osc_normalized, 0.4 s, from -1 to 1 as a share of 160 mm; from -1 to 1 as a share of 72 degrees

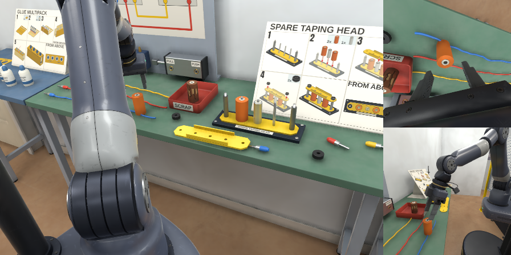R 449 471 115, 23 28 -93, -76 65 0, 60. Camera -81 -358 565, 57 61 -56, 68 -72 -9

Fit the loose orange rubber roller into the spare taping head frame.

[0.026, 0.012, -0.070, 0.005, -0.003, 0.000, 0.05]
